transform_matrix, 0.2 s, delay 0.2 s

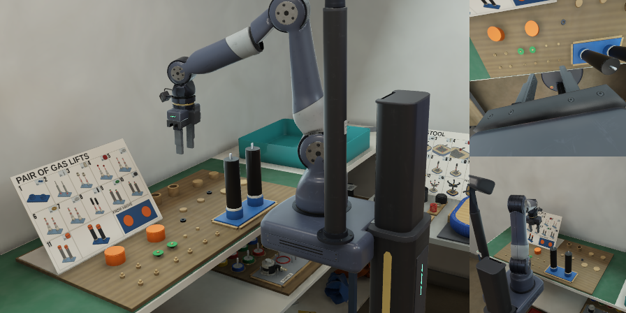R 429 140 1129, 7 0 -100, 17 -98 1, 48. Base. Camera -616 1249 1589, 58 -75 -31, -80 -60 -6
matrix: 0.982 0.175 0.068 0.429 0.175 -0.985 0.002 0.140 0.068 0.010 -0.998 1.129; gripper: 0.048
base: 0.000 0.000 0.000

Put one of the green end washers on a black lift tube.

matrix: 0.930 0.365 0.030 0.442 0.365 -0.931 0.008 0.226 0.031 0.004 -1.000 1.053
